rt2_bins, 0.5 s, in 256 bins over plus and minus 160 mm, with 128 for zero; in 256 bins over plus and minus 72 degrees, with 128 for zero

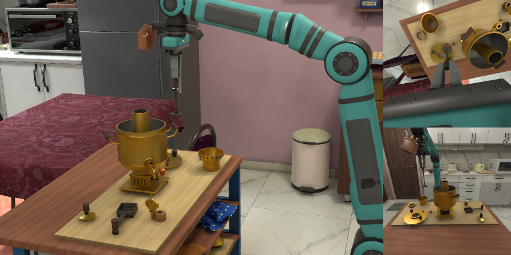R 663 -249 356, 4 0 -100, 36 93 1, 11. Camera 589 1465 722, 2 -95 -31, -100 -1 -3

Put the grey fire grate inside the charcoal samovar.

0 181 193 176 129 125 106 255
